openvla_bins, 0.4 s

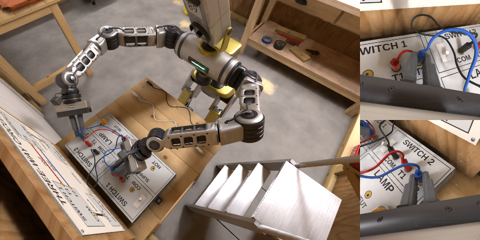R -396 51 723, 16 98 14, -97 18 -15, 11. L -233 177 658, -76 55 36, -38 -81 45, 11. Base. Camera 737, 4 -50 -86

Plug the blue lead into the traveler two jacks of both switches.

129 129 129 128 128 128 0 128 129 128 128 128 128 0 128 128 128
